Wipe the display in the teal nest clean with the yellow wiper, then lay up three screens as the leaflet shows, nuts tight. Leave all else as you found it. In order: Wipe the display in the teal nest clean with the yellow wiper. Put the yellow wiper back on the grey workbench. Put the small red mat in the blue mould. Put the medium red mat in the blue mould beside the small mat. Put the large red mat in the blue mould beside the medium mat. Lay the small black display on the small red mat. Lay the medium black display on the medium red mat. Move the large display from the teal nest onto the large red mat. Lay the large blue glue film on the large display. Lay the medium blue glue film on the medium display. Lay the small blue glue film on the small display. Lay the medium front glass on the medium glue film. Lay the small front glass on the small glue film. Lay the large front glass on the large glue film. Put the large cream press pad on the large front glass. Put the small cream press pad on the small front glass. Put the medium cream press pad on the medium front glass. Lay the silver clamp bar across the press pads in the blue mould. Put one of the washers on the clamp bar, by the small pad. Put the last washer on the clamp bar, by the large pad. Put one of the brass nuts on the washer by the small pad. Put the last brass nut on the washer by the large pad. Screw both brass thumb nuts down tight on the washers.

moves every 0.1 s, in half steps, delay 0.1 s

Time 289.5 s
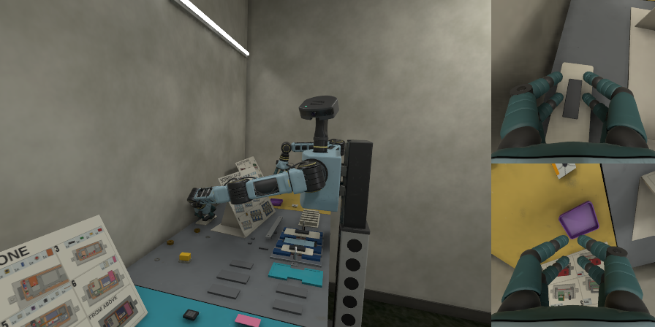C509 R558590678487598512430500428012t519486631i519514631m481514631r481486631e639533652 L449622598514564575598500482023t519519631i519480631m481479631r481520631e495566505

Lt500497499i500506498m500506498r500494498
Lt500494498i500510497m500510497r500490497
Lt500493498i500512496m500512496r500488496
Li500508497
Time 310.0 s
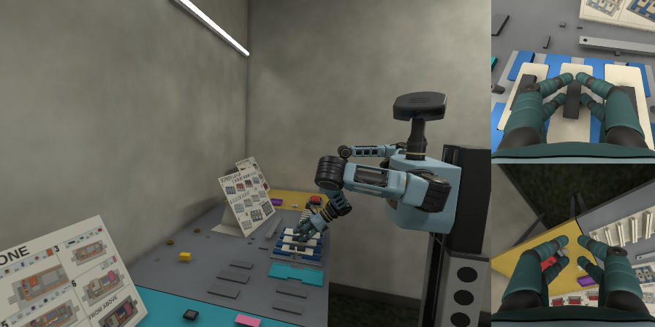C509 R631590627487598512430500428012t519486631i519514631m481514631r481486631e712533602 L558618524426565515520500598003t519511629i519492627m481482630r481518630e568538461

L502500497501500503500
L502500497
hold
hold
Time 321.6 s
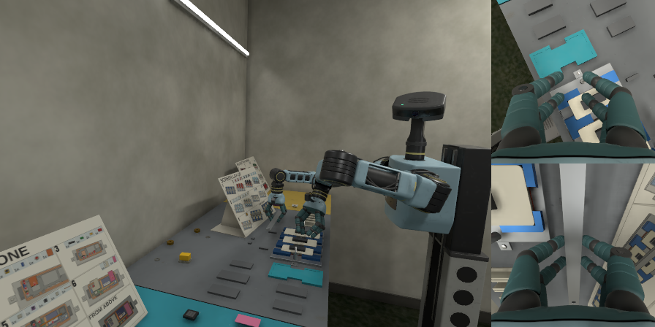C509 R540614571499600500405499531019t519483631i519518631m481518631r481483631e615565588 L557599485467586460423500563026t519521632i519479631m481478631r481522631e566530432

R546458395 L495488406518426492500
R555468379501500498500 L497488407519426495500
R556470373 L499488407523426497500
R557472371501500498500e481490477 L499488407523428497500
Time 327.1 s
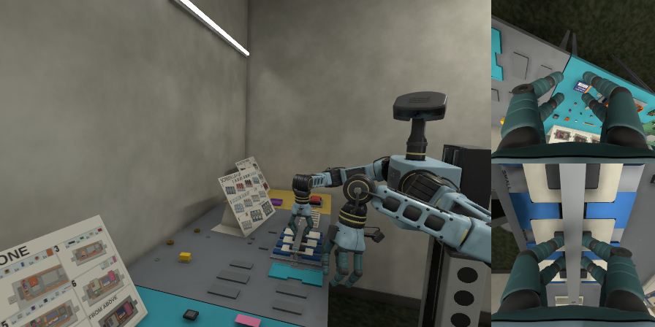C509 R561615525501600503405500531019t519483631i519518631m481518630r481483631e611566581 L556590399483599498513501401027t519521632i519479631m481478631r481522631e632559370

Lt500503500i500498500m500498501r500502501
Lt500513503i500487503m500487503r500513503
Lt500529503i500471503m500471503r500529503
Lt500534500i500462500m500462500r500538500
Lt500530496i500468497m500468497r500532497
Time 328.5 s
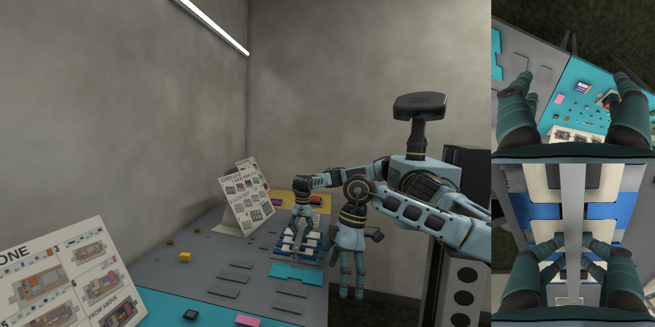C509 R561616525501600503405500531019t519483631i519518631m481518630r481483631e611567581 L556590399483599498513501401112t519565631i519434631m481435631r481565631e632559370

R502514501
hold
R503504502t500507498i500487496m500488495r500511496
Rt500502500i500496499m500496499r500504499
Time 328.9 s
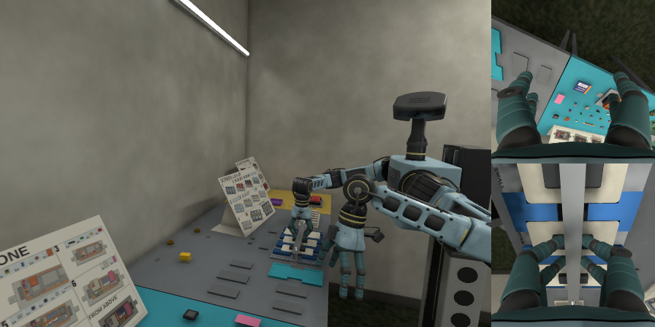C509 R561618525501600503405500531019t519483631i519518631m481518630r481483631e611567581 L556590399483599498513501401112t519565631i519434631m481435631r481565631e632559370

Rt500499500i500501500m500501500r500499500
Rt500497500i500503500m500503500r500497500
Rt500495500i500505500m500505500r500495500
Rt500493500i500507500m500506500r500494500
Rt500493500i500507500m500504500
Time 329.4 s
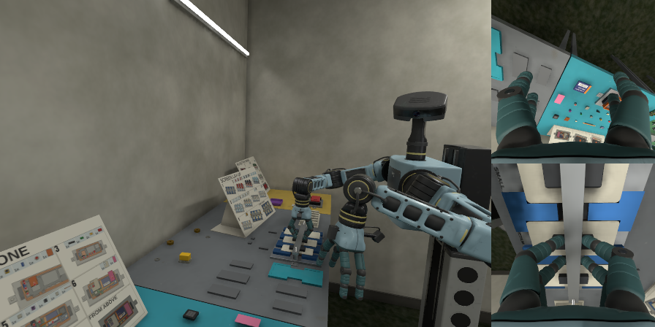C509 R561618525501600503405500531026t519479631i519521631m481522631r481479631e611567581 L556590399483599498513501401112t519565631i519434631m481435631r481565631e632559370

Rt500494500i500506500
R502498501t500496500i500505500
R502486501
R502468501t500501500i500498500m500497500r500504499
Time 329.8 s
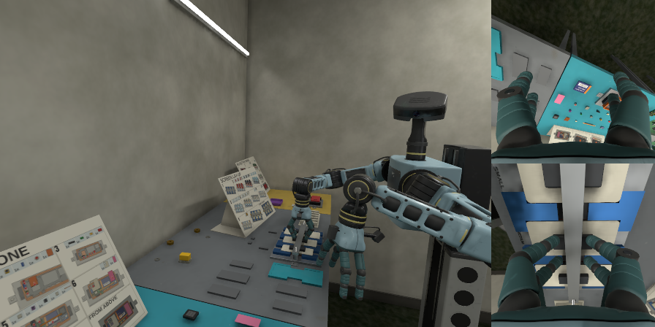C509 R561618525501600503405500531039t519473631i519527631m481525631r481475631e611567581 L556590399483599498513501401112t519565631i519434631m481435631r481565631e632559370

R503440502t500507499i500489498m500491498r500510497
R508420507500498500500t500511498i500483496m500485496r500516495
R519420523500492500500t500501500i500499500m500499500r500499500
R535436546503484499500t500496501i500506502m500508502r500491502e518458548
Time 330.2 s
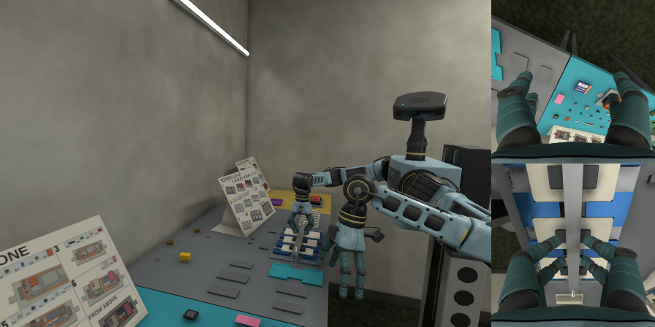C509 R562608526501600503405500530021t519480630i519517629m481515629r481485628e611563582 L556590399483599498513501401112t519565631i519434631m481435631r481565631e632559370

R553458575504476500500e538454573
R571472600504470500500e564464596 L503498502
R582480613504466500500e581478599
R586482618505462499500e595484598
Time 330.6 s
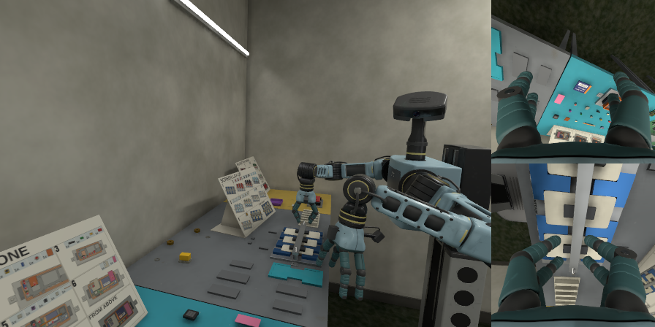C509 R569602538499600505402498518033t519475631i519524631m481524631r481475631e620558596 L556590399483599499513501401112t519565631i519434631m481435631r481565631e632559370

R588484619505462499500
R588484619505462499500
R588484619505462499500
R587484621505462499500
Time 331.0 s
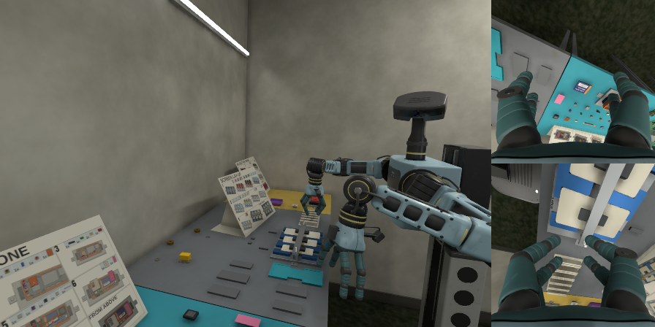C509 R584599559497600507400497495034t519475631i519525631m481525631r481475631e638555610 L556590399483599499513501401112t519565631i519434631m481435631r481565631e632559370

R587484621505462499500
R587484621507462500500
R587484621507462500500
R588484619507462500500
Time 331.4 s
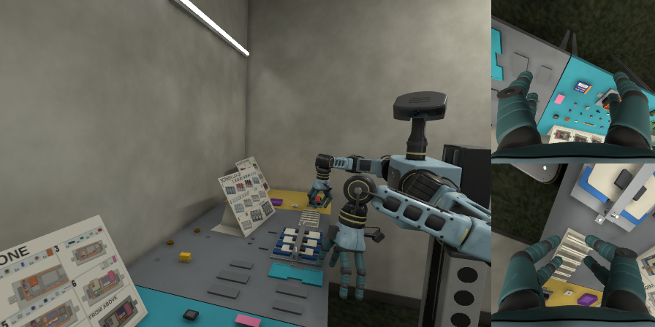C509 R596597576495599509403497476034t519475631i519525631m481525631r481475631e662552618 L556590399483599498513501401112t519565631i519434631m481435631r481565631e632559370

R588484619505462499500
R588484619507462500500
R587484621507462500500
R587484621507462500500
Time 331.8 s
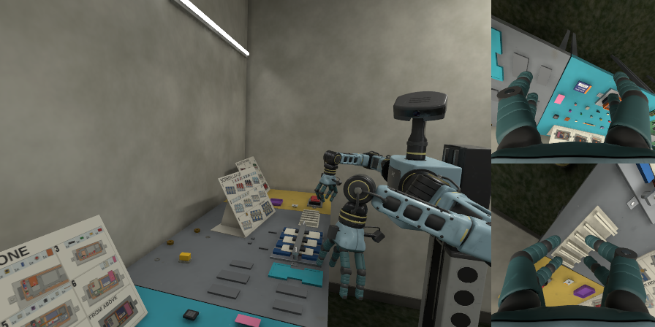C509 R609594595492599510410497456034t519475631i519525631m481525631r481475631e687545616 L556590399483599498513501401112t519565631i519434631m481435631r481565631e632559370

R588484619507462500500e622470447
R584484617506462501500e608476443
R579484607506466501500e587486447
R568486593504470500500
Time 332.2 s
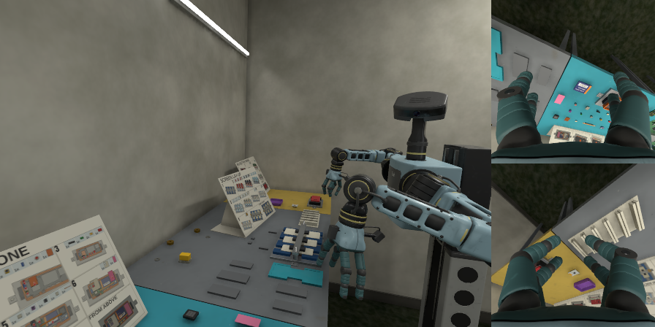C509 R622592614489599511422498438034t519475631i519525631m481525631r481475631e706541608 L556590399483599498513501401112t519565631i519434631m481435631r481565631e631559370

R552490570504478500500
R537494547503486499500
R521496527503492499500
hold
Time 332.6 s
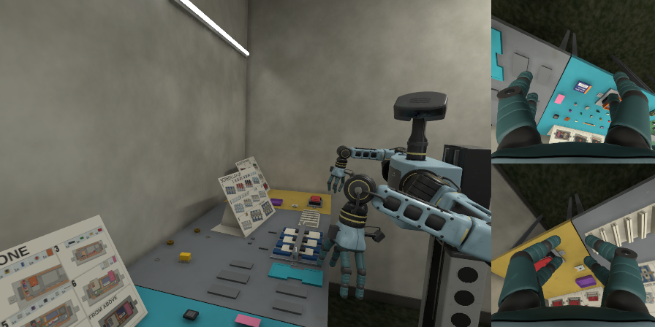C509 R630590626487599511430499429034t519475631i519525631m481525631r481475631e712540603 L556590399483599498513501401112t519565631i519434631m481435631r481565631e631559370

hold
hold
R500500500
hold
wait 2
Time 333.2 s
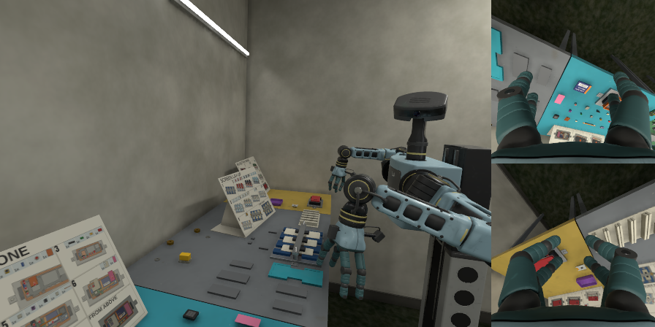C509 R631590627487598512431500428034t519475631i519525631m481525631r481475631e712540603 L556590399483599498513501401112t519565631i519434631m481435631r481565631e631559370

R498500499
hold
hold
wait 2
B503500500
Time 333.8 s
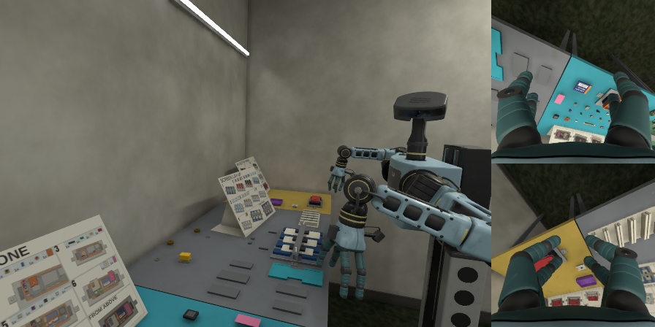C509 R631590626487598512431500428034t519475631i519525631m481525631r481475631e712540603 L556590399483599498513501401112t519565631i519434631m481435631r481565631e631559370

B510500500
B521500499
B532499499
B542499499
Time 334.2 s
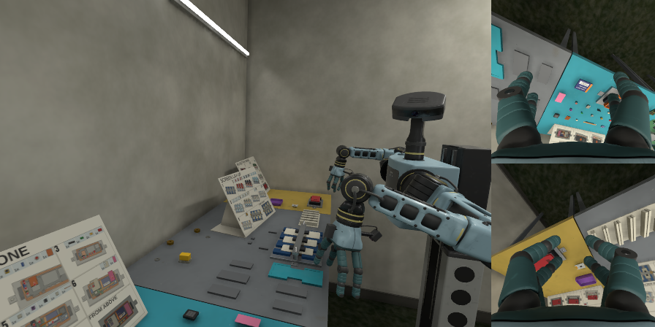C509 R626590628487598512430500428034t519475631i519525631m481525631r481475631e705540606 L551589401482598499513501401112t519565631i519434631m481435631r481565631e624559373

B550499499
B557499498
B561499498
B562499498
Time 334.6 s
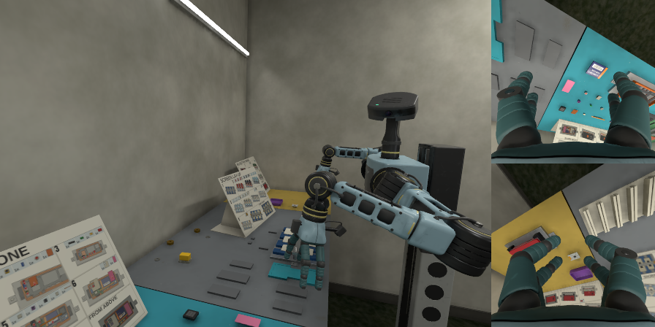C509 R605590636487598512430500428034t519475631i519525631m481525631r481475631e683540614 L529590409483598498512501401112t519565631i519434631m481435631r481565631e601559381

B562499498
B561499498
B556500499
B549500499
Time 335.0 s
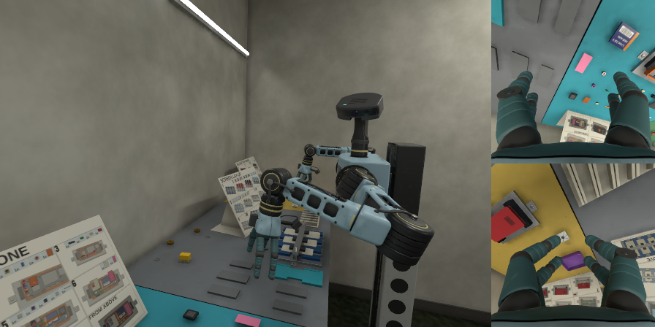C509 R581590645488598512430500429034t519475631i519525631m481525631r481475631e659540622 L503590419483599498512500401112t519565631i519434631m481435631r481565631e576559389

B541499499
B532499499
B522500499
B510500500
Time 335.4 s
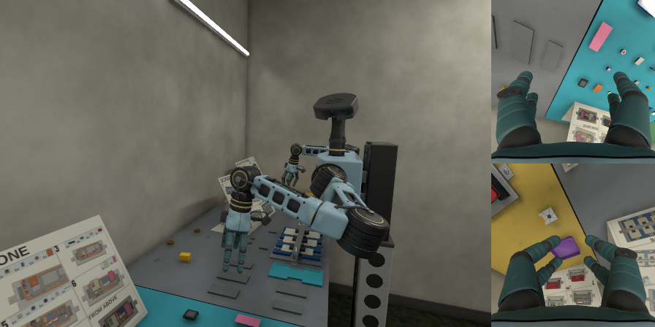C509 R566590651488599512430500429034t519475631i519525631m481525631r481475631e647540626 L488590425483599498511500401112t519565631i519434631m481435631r481565631e563559394

hold
hold
hold
hold
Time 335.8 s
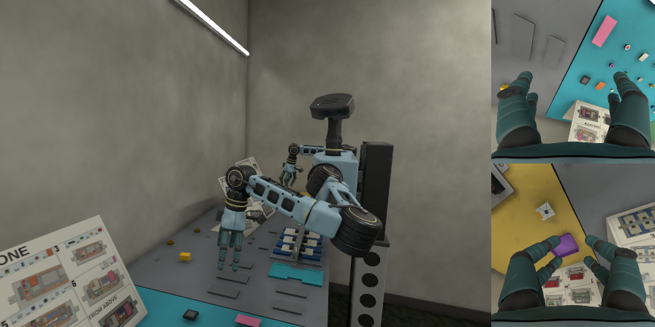C509 R565590651487598512430500429034t519475631i519525631m481525631r481475631e646540627 L487590425483598499511501401112t519565631i519434631m481435631r481565631e562559395

hold
hold
hold
L500502512500502500500t500497500i500504500m500504500r500497500
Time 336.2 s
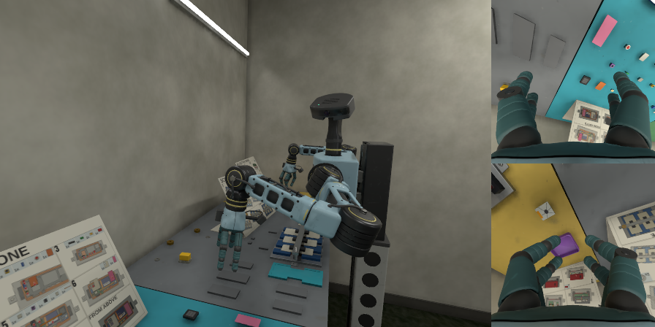C509 R565590651488598512430500429034t519475631i519525631m481525631r481475631e646540627 L487590425483599499511501401112t519565631i519434631m481435631r481565631e562559395

L494504529t500487500i500512500m500512500r500488500
L483510560499506497500i500512500m500512500
L476514588500510496500t500488500i500511500m500511500r500489500
L470520610500512496500t500488497i500511500m500511500r500489500
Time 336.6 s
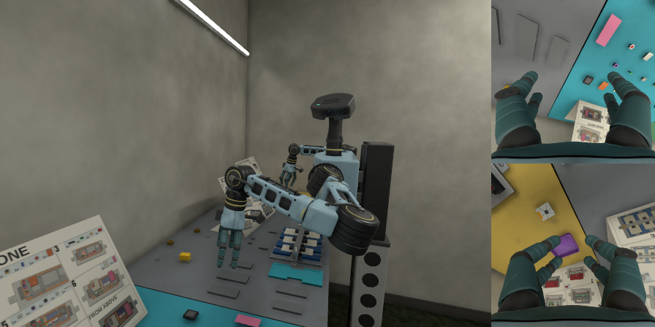C509 R565590651487598512430500429034t519475631i519525631m481525631r481475631e646540627 L485591431484599498510500400092t519553631i519445631m481446631r481555631e556556395

L466522624500514496500t500488492i500511497m500511496r500489498
L465522630500514496500t500484485i500511491m500511491r500489492
L466522633500514496500t500485484i500515485m500515484r500487486
L466522633501514494500t499488488i500515484m500515484r500485483
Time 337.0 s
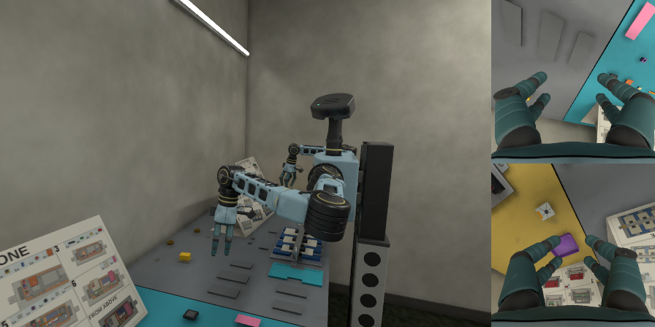C509 R565590651488598512430500429034t519475631i519525631m481525631r481475631e646540627 L479594450486599499502499400060t519535620i519459626m481459626r481541627e538548398

L466524633501514494500t500491492i500512487m500512487r500487486
L466524633501514494500t500494496i500509491m500509491r500491490e387458577
L466522633502514497500t500497498i500507494m500507495r500492494e394458589
L467522634502514497500t500498500i500502498m500502498r500498498
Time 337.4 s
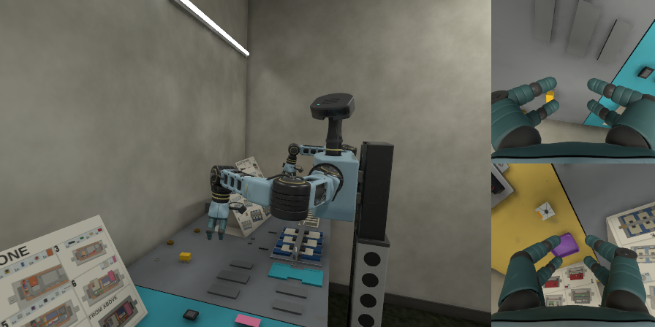C509 R565590651488598512430500429034t519475631i519525631m481525631r481475631e646540627 L473598471491600499495498400033t519523609i519474611m481475611r481526611e519541410

L466522633502514497500t500499500i500503499m500503499r500497499
L466522633502514497500t500498499i500502499m500504499r500499499
L466522633502514497500t500499500i500502500m500501500r500498500
L466522633502514497500t500501500i500501500r500499500
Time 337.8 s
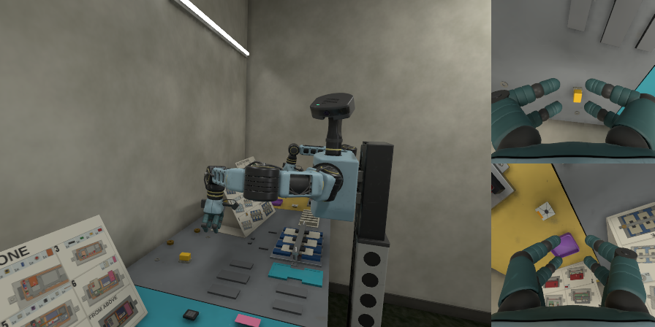C509 R565590651488598512430500429034t519475631i519525631m481525631r481475631e646540627 L468602493494600499487498401028t519521609i519477609m481478609r481523609e505538428

L466522633502514497500t500501500r500499500e446500631
L465522635502514497500
L464522632502514497500
L464520632502516497500
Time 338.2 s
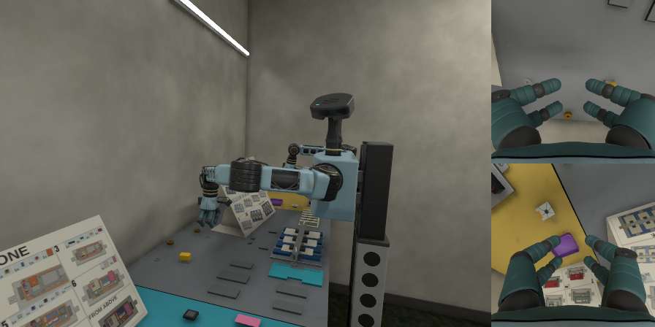C509 R565590651488598512430500429034t519475631i519525631m481525631r481475631e646540627 L462606514497600499479499402028t519522609i519478609m481478609r481522609e497539450

L466520629502514497500
L470520617501514498500
L475516601503510499500
L481512575502508501500
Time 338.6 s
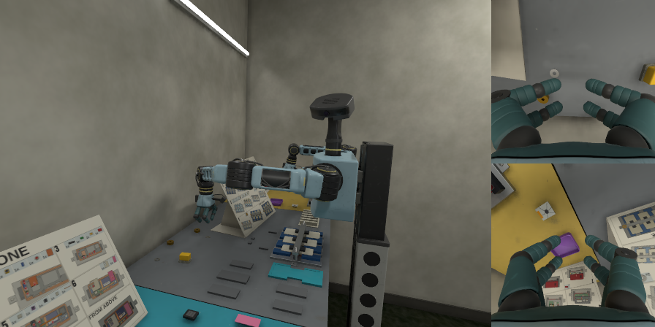C509 R565590651488598512430500429034t519475631i519525631m481525631r481475631e646540627 L456609534500600499472499404028t519522609i519478609m481478609r481522609e496544472

L487506550502506501500
L492504525
hold
L499500502
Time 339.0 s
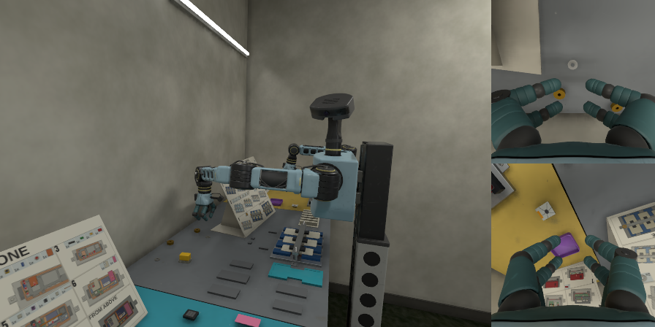C509 R565590651488598512430500429034t519475631i519525631m481525631r481475631e646540627 L454611543501600499469500405028t519522609i519478609m481478609r481522609e498546481

hold
hold
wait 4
L501500494
L500500493
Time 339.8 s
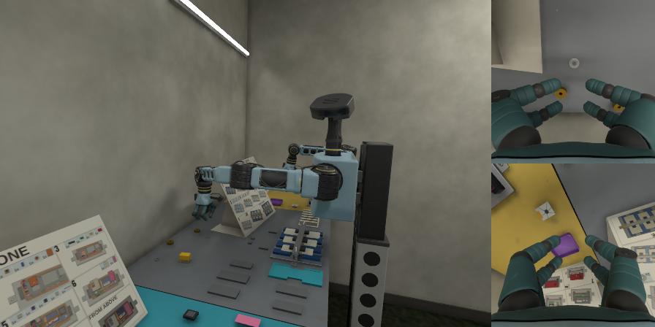C509 R565590651488598512430500429034t519475631i519525631m481525631r481475631e646540627 L454611543500600500468500405028t519522609i519478609m481478609r481522609e498546481

hold
hold
hold
hold
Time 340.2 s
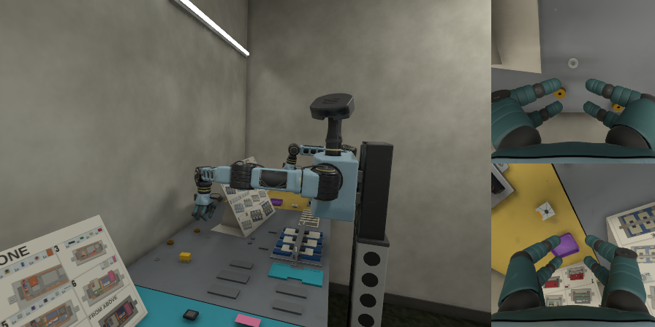C509 R565590651488598512430500429034t519475631i519525631m481525631r481475631e646540627 L453611543500600500468500405028t519522609i519478609m481478609r481522609e498546481

L502510497
L502528497
L502556497e503524511
L502580497e505536515
L501590498e508542521
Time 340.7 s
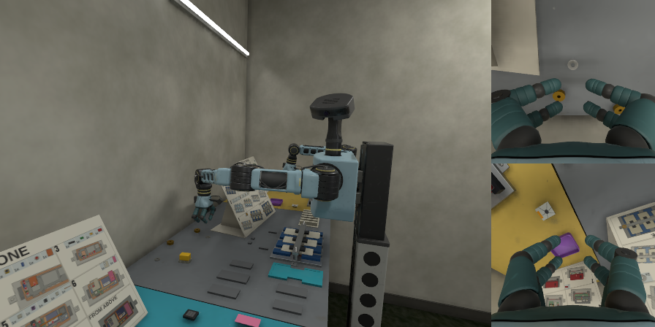C509 R565590651487598512430500429034t519475631i519525631m481525631r481475631e646540627 L454616543500600500468500405028t519522609i519478609m481478609r481522609e498549482

L500588496
L501568498
L502548497
L502526497
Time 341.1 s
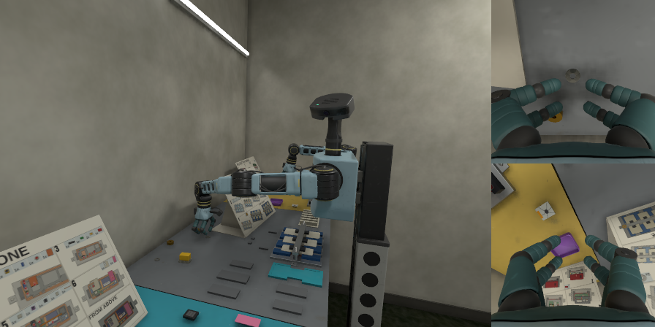C509 R565590651488598512430500429034t519475631i519525631m481525631r481475631e646540627 L453631543500600500468500405028t519522609i519478609m481478609r481522609e499556484

L502512497
hold
hold
hold
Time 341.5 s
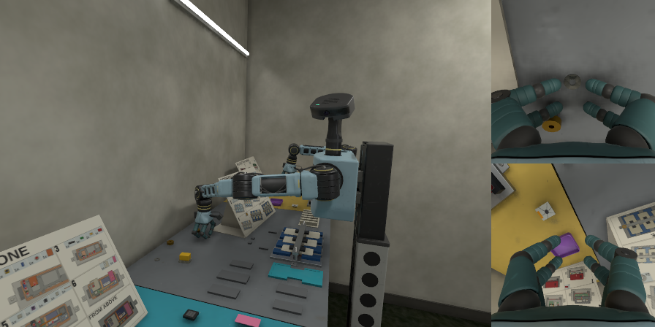C509 R565590651487598512430500429034t519475631i519525631m481525631r481475631e646540627 L454632543500600500469500405028t519522609i519478609m481478609r481522609e500557484

Lt500495500i500505500m500505500r500495500
hold
Lt500495500i500505500m500505500r500495500
Lt500495500i500505500m500505500r500495500
Lt500495500i500505500m500504500r500495500
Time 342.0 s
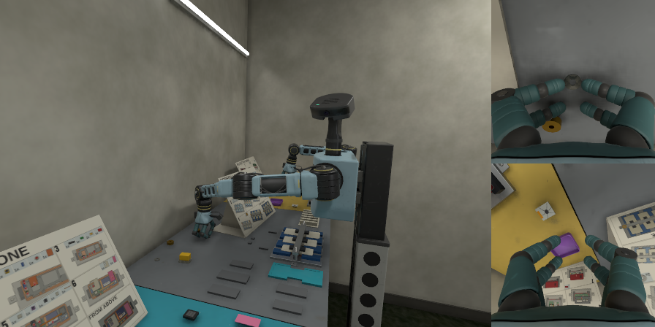C509 R565590651488598512430500429034t519475631i519525631m481525631r481475631e646540627 L454632543500600500469500405014t519515609i519485608m481484608r481515608e500557484

Lt500495501i500504501m500504501r500496501
Lt500495501i500504501m500504501r500496501
L501500498t500497500i500499500m500505500r500495500
Lt500500499i500500499m500505500r500495500
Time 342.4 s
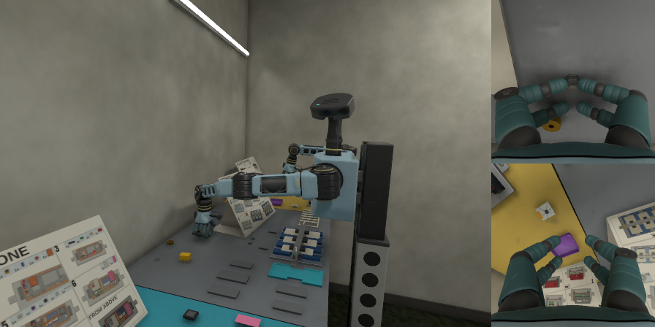C509 R565590651487598512430500429034t519475631i519525631m481525631r481475631e646540627 L453632542500600500469500405011t519512610i519485610m481489609r481511609e500556485

Lt500501499m500505500r500495500
L501500498m500505500r500495500
Lt500499500m500500499r500500499
Lt500497499i500503499m500502498r500498498
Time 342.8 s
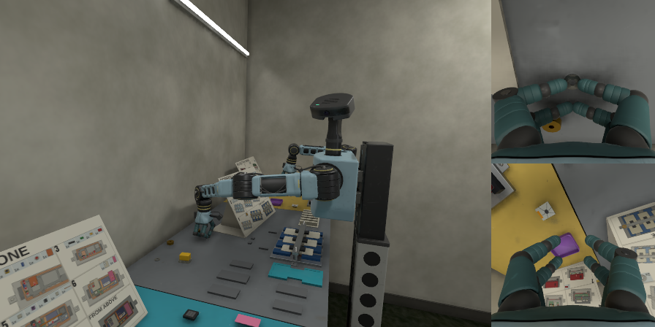C509 R565590651488598512430500429034t519475631i519525631m481525631r481475631e646540627 L453632542500600500468500405011t519512609i519485609m481493608r481507608e500557485

Lt500495498i500506497m500504496r500496496
L501500498t500495497i500507496m500505496r500495496
hold
hold
hold
L503502499
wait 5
L501492498
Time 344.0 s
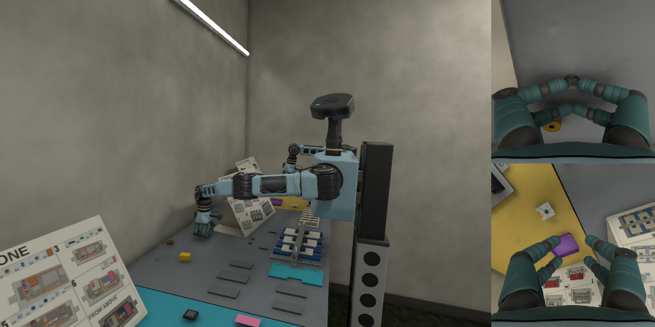C509 R565590651487598512430500429034t519475631i519525631m481525631r481475631e646540627 L453632543500600500468500405011t519512609i519485609m481494607r481506607e500557485

L502484497
L502468497
L502452497
L502438497
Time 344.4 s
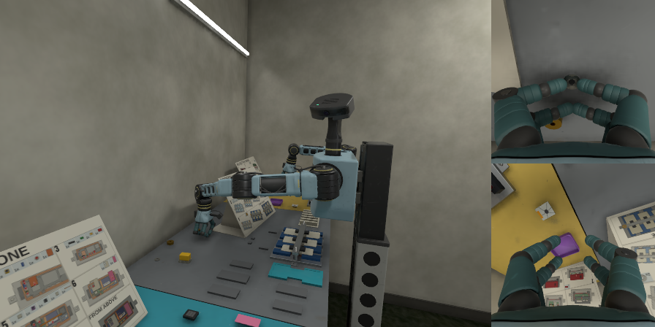C509 R565590651488599512430500429034t519475631i519525631m481525631r481475631e646540627 L454629543500600500468500405011t519512609i519485609m481494607r481506607e499554483

L499432497
L501442498
L499456497
L502474497
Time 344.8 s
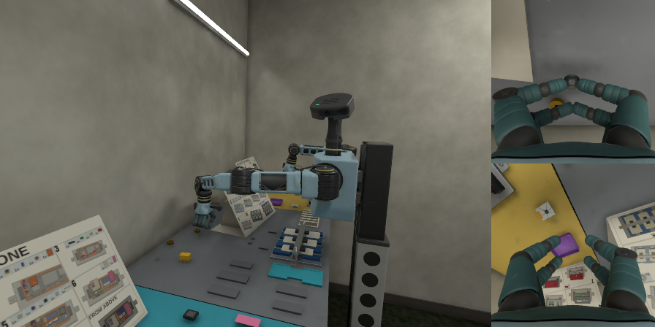C509 R565590651487598512430500429034t519475631i519525631m481525631r481475631e646540627 L453619543500600500468500405011t519512609i519485609m481494607r481506607e498550481

hold
hold
hold
hold
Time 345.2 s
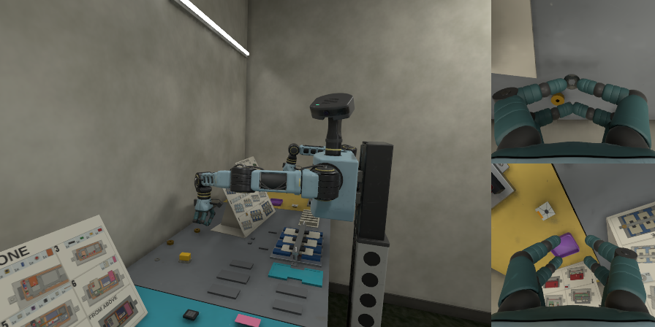C509 R565590651488598512430500429034t519475631i519525631m481525631r481475631e646540627 L453617542500600500468500405011t519512609i519485609m481494607r481506607e498549481

B497501500
B487503501
L502498497502500501500 B474507501
L509494493 B461510502
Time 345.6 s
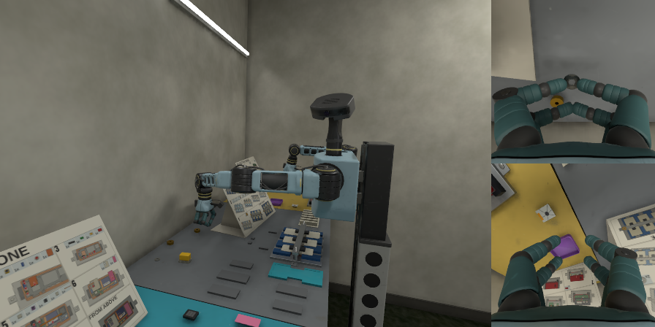C509 R570591647488599512430500429034t519475631i519525631m481525631r481475631e651540623 L459618539500600500469500405011t519512609i519485609m481494607r481506607e502549477

B450513502
B443514503
B441515503
B442515503
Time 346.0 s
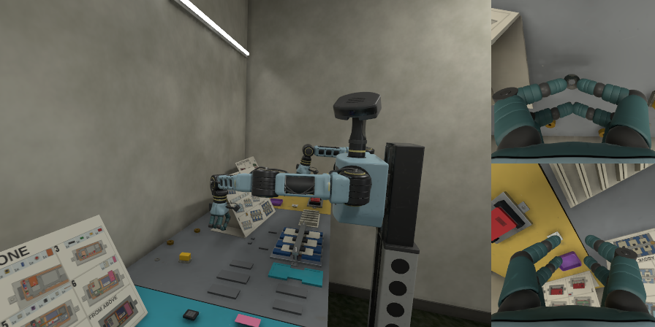C509 R588590635487598512430500428034t519475631i519525631m481525631r481475631e670540611 L478617525500600500469500405011t519512609i519485609m481494607r481506607e522549463

B445514502
B453512502
B463509502
B476506501
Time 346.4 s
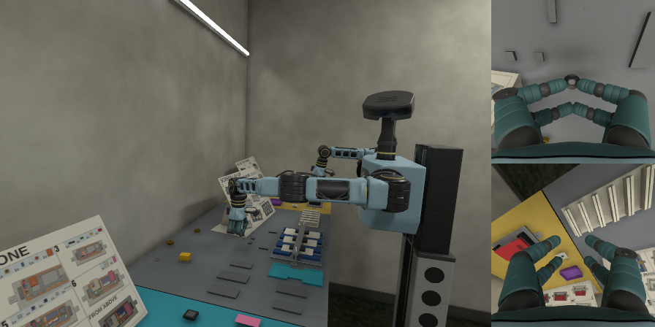C509 R605590623487598512431500428034t519475631i519525631m481525631r481475631e686540600 L496617512499600501470500405011t519512609i519485609m481494607r481506607e541549452

hold
hold
hold
hold
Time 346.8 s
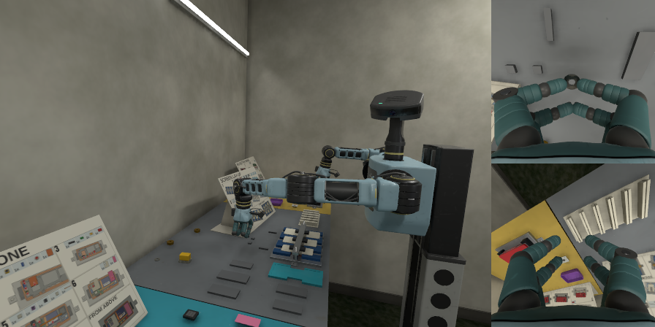C509 R606591622488599512431500428034t519475631i519525631m481525631r481475631e688540599 L497618512500600500470500405011t519512609i519485609m481494607r481506607e543549451

hold
hold
L502498497
hold
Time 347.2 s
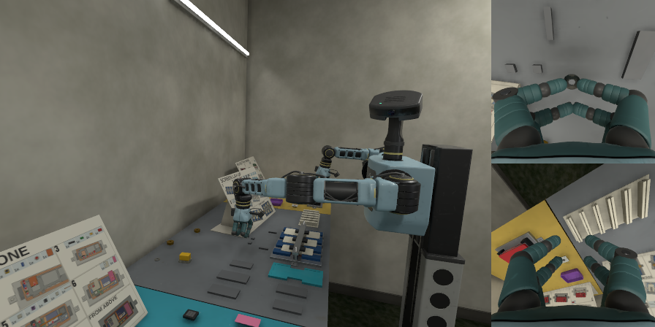C509 R607590622487598512431500428034t519475631i519525631m481525631r481475631e688540599 L497617511500600500470500405011t519512609i519485609m481494607r481506607e543549450

hold
hold
hold
L515496490
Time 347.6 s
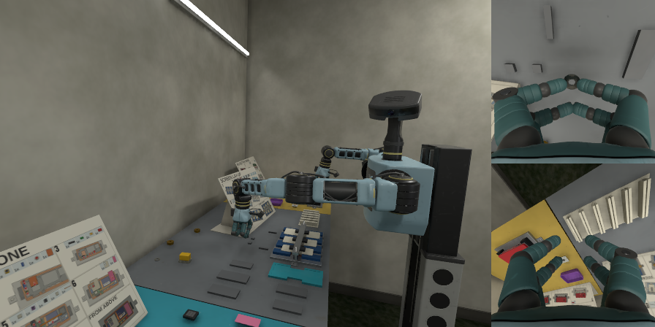C509 R607590622487598512431500428034t519475631i519525631m481525631r481475631e688540599 L497617511500600500470500405011t519512609i519485609m481494607r481506607e543549450

L532494484
L561488471
L589482460
L611476449e492464403
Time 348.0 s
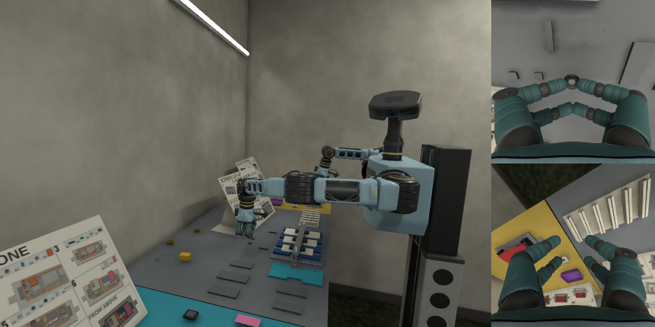C509 R607590622487599512431500428034t519475631i519525631m481525631r481475631e688540599 L507615507499600501470500405011t519512609i519485609m481494607r481506607e541547441

L624474443499502497500
L630474442t500496498i500508495
L631474440
L627476442
